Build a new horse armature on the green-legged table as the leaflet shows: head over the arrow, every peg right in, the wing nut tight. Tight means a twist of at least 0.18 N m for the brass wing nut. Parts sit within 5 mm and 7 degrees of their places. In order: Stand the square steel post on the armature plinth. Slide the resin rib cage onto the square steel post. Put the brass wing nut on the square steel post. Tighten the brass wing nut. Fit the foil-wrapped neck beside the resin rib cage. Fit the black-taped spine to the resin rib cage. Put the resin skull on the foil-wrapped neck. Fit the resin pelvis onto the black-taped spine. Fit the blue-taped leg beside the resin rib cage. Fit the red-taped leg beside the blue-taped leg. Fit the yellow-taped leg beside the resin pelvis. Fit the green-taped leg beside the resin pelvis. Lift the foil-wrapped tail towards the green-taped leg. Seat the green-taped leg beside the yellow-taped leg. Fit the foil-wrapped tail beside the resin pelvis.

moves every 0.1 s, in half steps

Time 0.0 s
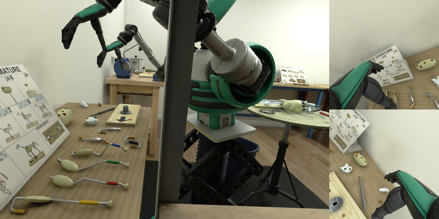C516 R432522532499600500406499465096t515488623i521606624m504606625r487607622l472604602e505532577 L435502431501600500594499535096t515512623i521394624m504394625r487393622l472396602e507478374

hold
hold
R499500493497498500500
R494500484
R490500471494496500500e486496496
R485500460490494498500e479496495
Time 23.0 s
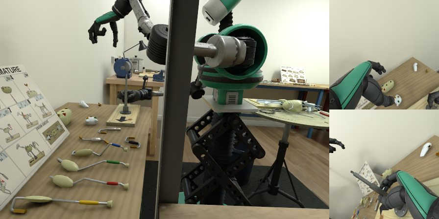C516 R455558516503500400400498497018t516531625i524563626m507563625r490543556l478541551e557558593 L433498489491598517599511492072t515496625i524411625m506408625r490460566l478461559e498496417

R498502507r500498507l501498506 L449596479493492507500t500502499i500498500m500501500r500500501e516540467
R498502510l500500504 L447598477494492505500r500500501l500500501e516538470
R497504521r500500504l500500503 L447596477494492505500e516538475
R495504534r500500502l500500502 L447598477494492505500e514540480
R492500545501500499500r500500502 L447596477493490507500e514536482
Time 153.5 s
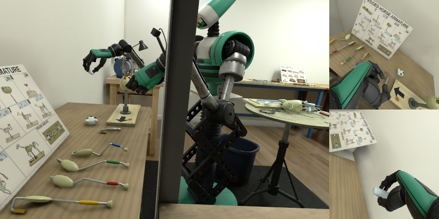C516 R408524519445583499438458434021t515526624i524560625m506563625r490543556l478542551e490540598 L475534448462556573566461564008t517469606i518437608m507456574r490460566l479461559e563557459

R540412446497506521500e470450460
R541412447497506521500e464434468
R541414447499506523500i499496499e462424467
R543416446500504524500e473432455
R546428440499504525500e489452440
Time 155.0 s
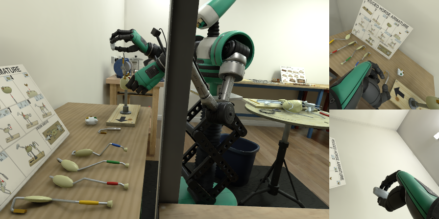C516 R450496476401516500487419443021t515526624i524560625m506563625r490543556l478542551e486523576 L475534447462556573566461564008t517469606i518437608m507456574r490460566l479461559e563557459

R550564514493502525500
R533556510496502517500
R516544509498502510500e519528488
R508530506t500511498i499495499
R503518506t500509498i499496499m499496499
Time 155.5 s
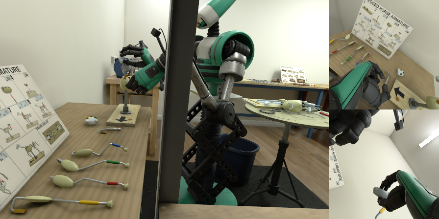C516 R457507477400502501498416446021t515526624i524560625m507563625r490543556l478542551e489530577 L475534447462556573566461564008t517469606i518437608m507456574r490460566l479461559e563557459

hold
hold
hold
R500502503503502500500
R501506501503504500500
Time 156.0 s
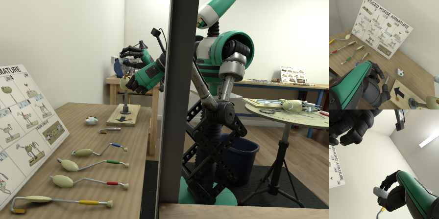C516 R457508477400502501498416445021t515526624i523561625m506563625r490543556l478542551e489531577 L475534447462556573566461564008t517469606i518437608m507456574r490460566l479461559e563557459

R501508501503504503500
R503508503503504503500
hold
R503502503
hold
hold
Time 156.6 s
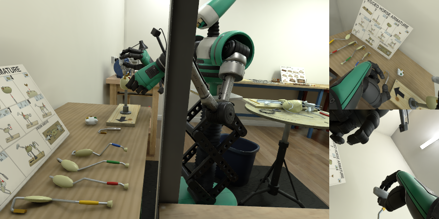C516 R457510477400501504497417444021t515526624i523561625m506563625r490543556l478542551e490531576 L475534447462556573566461564008t517469606i518437608m507456574r490460566l479461559e563557459

hold
R503500503501502501500
hold
R503500503501502501500
R503500503501502501500
hold
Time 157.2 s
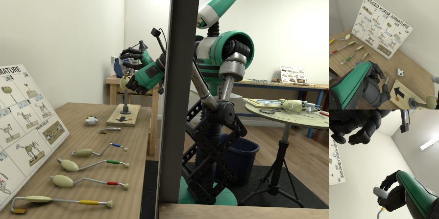C516 R457510477400500506497418443021t515526624i523561625m506563625r490543556l478542551e490531575 L475534447462556573566461564008t517469606i518437608m507456574r490460566l479461559e563557459

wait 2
R501502504
R501506504
R501510504
R501512504
R503512503
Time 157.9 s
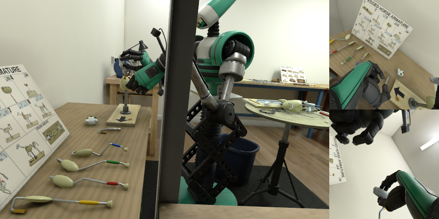C516 R457511477400500506497418443021t514526624i523561625m506563625r490543556l478542551e490531575 L475534447462556573566461564008t517469606i518437608m507456574r490460566l479461559e563557459

R503512503497502500500
R504514504
R503514506
R501512504
R501500504t500510498m500494498
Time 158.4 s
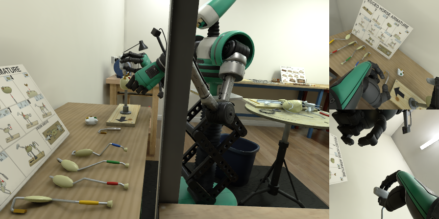C516 R458514477400499507497417444021t514527624i523561625m506565626r490543556l478542551e491533574 L475534447462556573566461564008t517469606i518437608m507456574r490460566l479461559e563557459

Ri500494499m500493497
Rt501509498
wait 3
Rt500509498i499496499m500495498
Rt500504499i500498499m500498499
Rt500499500i500501500m500501500
Ri500501500m500501500
Rt500498500i500502500m500502500
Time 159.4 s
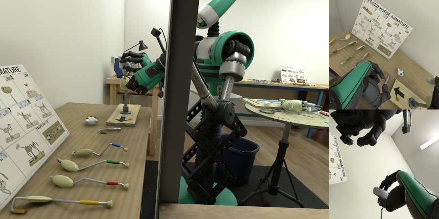C516 R458513477400500507496417444024t514525624i524562626m507566626r490543556l478542551e491533574 L475534447462556573566461564008t517469606i518437608m507456574r490460566l479461559e563557459

Rt500498500i500502500m500502500
Rt500495500i500505500m500504500r500500501
Rt501492500i500513500m500509500r500497503l500499501
R501500504t501494500i499511500r500498506l501498505
Rt501498500r500499504l500498504
Rr500500507l501498504
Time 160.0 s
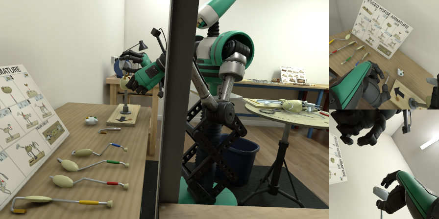C516 R458513477400500507496417444042t515518624i524575626m507575626r490540561l479540554e491533575 L475534447462556573566461564008t517469606i518437608m507456574r490460566l479461559e563557459

Rl500499505
hold
Rr500500502
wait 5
R503500503
R505500503
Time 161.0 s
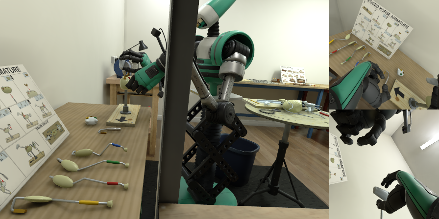C516 R458513477400500507496417444041t515519624i523575626m507575626r490540566l478539559e491533574 L475534447462556573566461564008t517469606i518437608m507456574r490460566l479461559e563557459

R511500503
R515502502
R518500502
R515500502
R511500503
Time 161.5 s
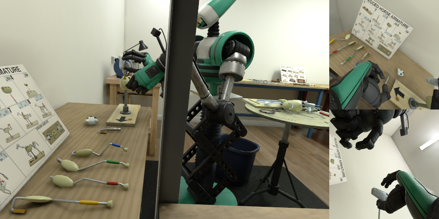C516 R461513477400500507496417444041t515519624i523575626m507575626r490540566l478539559e492533574 L475534447462556573566461564008t517469606i518437608m507456574r490460566l479461559e563557459

hold
hold
hold
R511500503
R521500503t500503500i500496500m500497500
R531496502502500496500t500505500i500494500m500494500
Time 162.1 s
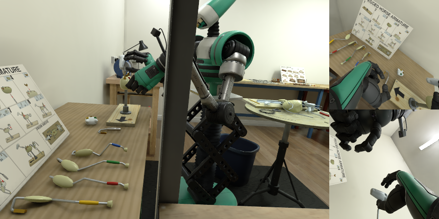C516 R463513477400500507496417444040t515519624i523574626m507575626r490540566l478539559e493534573 L475534447462556573566461564008t517469606i518437608m507456574r490460566l479461559e563557459

R532492503505500490500t500505500i500494500
R524482508508502482500t500504500i500493500m500494500
R512478513511502477500t500504500i500493500m500494500e497480481
R501472516513504470500t500504500i500493500m500494500e487464482
R492470515515504468500t500504500i500493500m500494500e483456481
